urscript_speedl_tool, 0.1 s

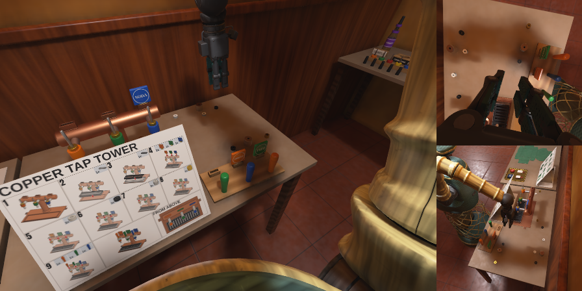R -1 303 631, 7 100 3, 38 0 -92, 30. Base. Camera 1321, 0 69 72, 100 0 0

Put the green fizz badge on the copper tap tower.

speedl(in_tool([0.159, 0.108, 0.121, 0.00, 0.00, 0.00]), a=5)
rq_move(186)
set_base([0.000, 0.000, 0.00])
